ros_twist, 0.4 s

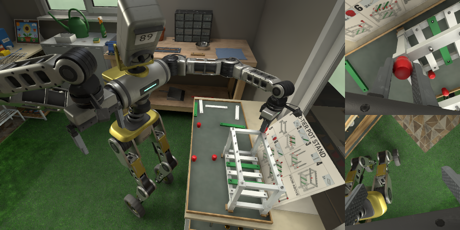R 247 -319 474, 0 0 -100, 0 -100 0, 110. L 574 257 253, 0 0 -100, -18 -98 0, 27. Base. Camera 612 -463 844, -48 59 -66, 78 62 -1

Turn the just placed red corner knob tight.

right_twist: {linear: {x: 0.000, y: 0.000, z: 0.000}, angular: {x: 0.00, y: 0.00, z: 0.00}}
right_gripper: {position: 0.110}
left_twist: {linear: {x: 0.000, y: 0.000, z: 0.000}, angular: {x: 0.00, y: 0.00, z: 1.33}}
left_gripper: {position: 0.042}
cmd_vel: {linear: {x: 0.000, y: 0.000}, angular: {z: 0.000}}
